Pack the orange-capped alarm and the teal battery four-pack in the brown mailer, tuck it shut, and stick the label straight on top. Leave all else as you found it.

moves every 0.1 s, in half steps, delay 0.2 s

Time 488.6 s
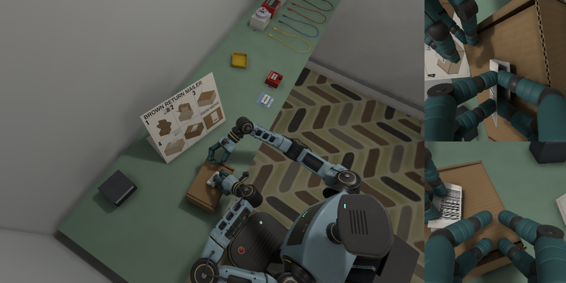C563 R522745351439554442431498572005t518489631i519511631m481510631r481489631e625744368 L528745329450569552548572450000t519507627i519497625m481495626r481505627e514717238

hold
hold
Rm500503502
Rr500501500 L502500500
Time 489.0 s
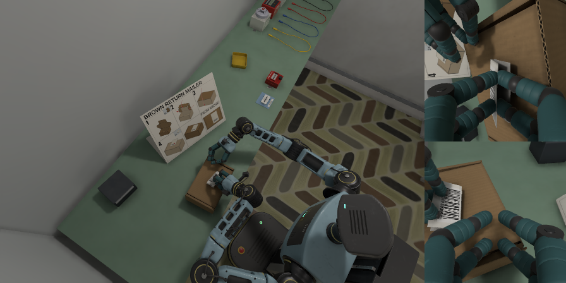C563 R522745351439554442430498572005t518489631i519511631m481510631r481489631e625744368 L528745329450569552548572450000t519507627i519497625m481495626r481505627e514717238

hold
Rm500504502
hold
hold
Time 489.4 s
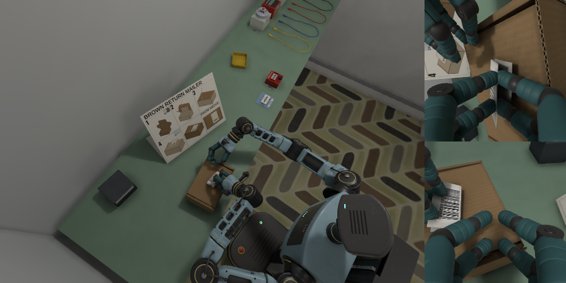C563 R522745351439554442430498572005t518489631i519511631m481510631r481489631e625744368 L528744329450569552548572450000t519507627i519497625m481495626r481505627e514717238

R500510500 L500494500
R500504500 L500482500
R500490500r500499500 L500462500504498501500e500478502
R502476502499502496500 L502442500508494502500
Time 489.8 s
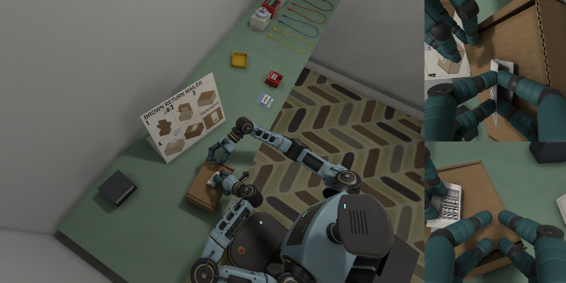C563 R522745351439554442430498572005t518489631i519511631m481510631r481490631e625744368 L528744329450569552548572450000t519507627i519497625m481495626r481505627e514717238

R508460510501506494500m500505502 L504424499520486504500
R514450519506512493500m500500499 L507416495527480506500
R518448531510516490500m500498499 L507424495529478506500
R520450537511520488500 L505442495525480506500
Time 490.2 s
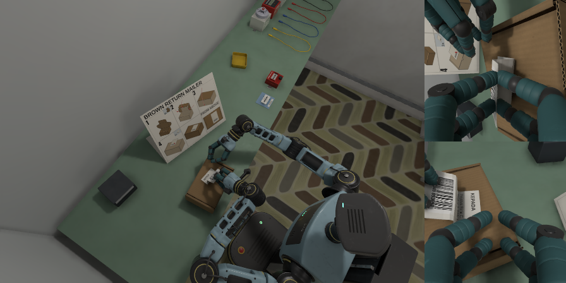C563 R522741352439556443432500573005t518489631i519511631m481514633r481489631e624742369 L528735329447566554549575457000t519507627i519497626m481495626r481505627e514713239

R517460536511518488500m500498499 L502466498518486504500
R512470527508514492500
R509482516
hold
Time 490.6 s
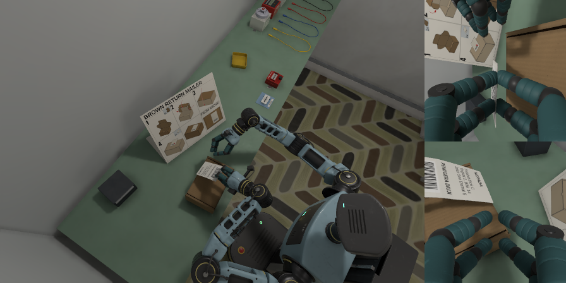C563 R525734358438563453439500580005t518489631i519511631m481512631r481489631e625737372 L529725329440557556551581472000t519507627i519497626m481495626r481505627e514711241

hold
Lm500528479
hold
hold
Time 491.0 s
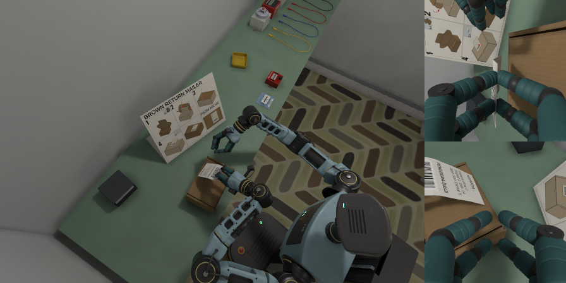C563 R526732360438564455441500581005t518489631i519511631m481511631r481489631e626735373 L529725329439556556551582473000t519507627i519497626m481495626r481505627e514710241

hold
R501500496
L503498497
R499500496
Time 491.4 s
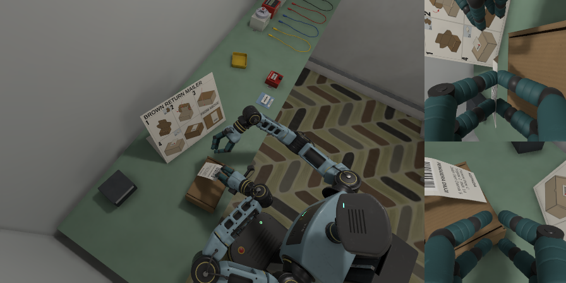C563 R526732360438564455441500581005t518489631i519511631m481511631r481489631e626735373 L529725329439556556551582473000t519507627i519497626m481495626r481505627e514710241

hold
hold
hold
L500508498500498500500
L500520500500496500500
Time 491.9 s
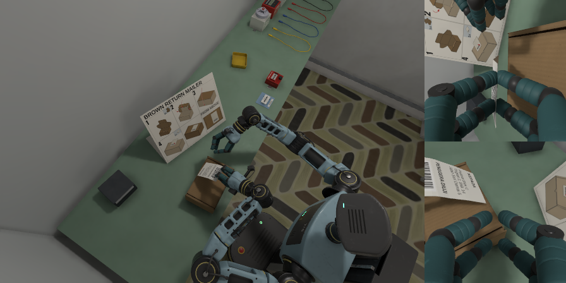C563 R525732360438564455441500581005t518489631i519511631m481511631r481489631e625735373 L529725329439556556551582473000t519507627i519497626m481495626r481505627e514710241

L500538502500492500500
L501554504500490502500e501518515
L508562500500490502500e505518515
L515564495500492500500i500523484r500472479
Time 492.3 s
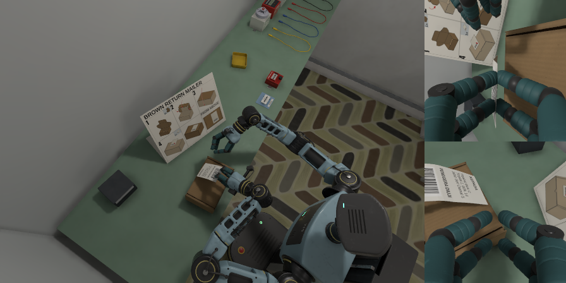C563 R525732360438564455441500581005t518489631i519511631m481511631r481489631e625735373 L528729329438556554552582475000t519507627i519497626m481495626r481505627e514712242

L521560490
R501498496 L521554488
R498502489500498498500 L519542490
R492506480503496497500 L514532493
